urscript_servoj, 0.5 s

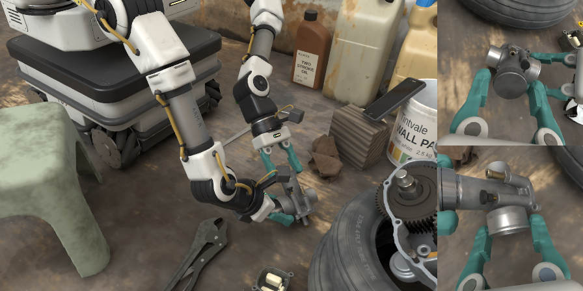R joints 2 97 -3 54 -93 -45 -139, 572 -79 40, 33 66 -67, 89 -45 0, 47. L joints 34 118 65 88 8 -41 81, 547 -17 86, 69 -29 -66, -34 -94 5, 48. Torso joints 41. Camera 795 -548 600, -50 61 -61, 78 63 -1
servoj([0.0305, 1.6851, -0.0554, 0.9434, -1.6170, -0.7846, -2.4310]) # right
rq_move(89) # right
servoj([0.5976, 2.0547, 1.1361, 1.5332, 0.1374, -0.7102, 1.4060]) # left
rq_move(83) # left
set_torso([0.041])

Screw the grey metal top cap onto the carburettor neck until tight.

servoj([0.0314, 1.6883, -0.0555, 0.9395, -1.6174, -0.7869, -2.4292]) # right
rq_move(122) # right
servoj([0.5932, 2.0409, 1.1245, 1.5317, 0.1411, -0.7018, 1.8984]) # left
rq_move(126) # left
